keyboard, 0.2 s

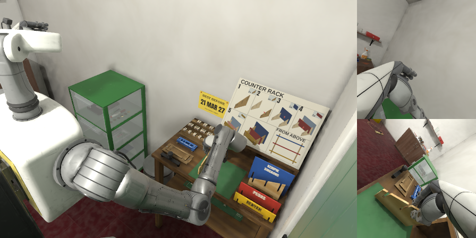R 208 855 850, 11 94 31, -81 -10 58, 1, tips 17 41 134, 26 57 136, 7 58 135, -11 46 60. L -559 350 1044, 75 35 57, 52 23 -82, 104, tips 9 10 133, 25 -112 135, 6 -113 135, -11 -113 131. Base. Camera 947, 3 61 80, 100 -5 0

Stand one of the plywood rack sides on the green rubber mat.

R> f4 x1
